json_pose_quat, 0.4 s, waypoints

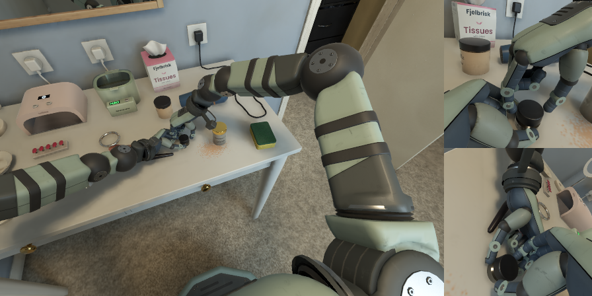R 576 -68 32, 0 0 -100, 32 95 0, 21, tips 13 16 104, 13 63 105, 6 37 60, -8 34 53. L 573 -59 11, -13 -83 -55, -99 13 3, 15, tips 13 -22 104, 13 -61 105, 5 -38 52, -9 -36 47. Camera 124 -27 542, 57 -22 -79, -36 -93 0
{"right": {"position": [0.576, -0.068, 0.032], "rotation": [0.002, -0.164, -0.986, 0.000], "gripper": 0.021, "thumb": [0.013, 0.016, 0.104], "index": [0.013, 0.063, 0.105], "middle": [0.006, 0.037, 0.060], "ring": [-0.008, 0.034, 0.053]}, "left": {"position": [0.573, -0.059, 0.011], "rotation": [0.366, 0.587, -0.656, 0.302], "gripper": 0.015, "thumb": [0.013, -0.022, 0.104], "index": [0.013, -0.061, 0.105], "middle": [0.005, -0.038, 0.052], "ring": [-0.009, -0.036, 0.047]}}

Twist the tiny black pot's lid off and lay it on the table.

{"right": {"position": [0.577, -0.067, 0.029], "rotation": [0.001, -0.220, -0.976, 0.000], "gripper": 0.017, "thumb": [0.013, 0.017, 0.104], "index": [0.013, 0.060, 0.105], "middle": [0.006, 0.037, 0.063], "ring": [-0.008, 0.034, 0.055]}, "left": {"position": [0.573, -0.058, 0.010], "rotation": [0.367, 0.588, -0.655, 0.302], "gripper": 0.000, "thumb": [0.015, -0.038, 0.099], "index": [0.014, -0.046, 0.102]}}
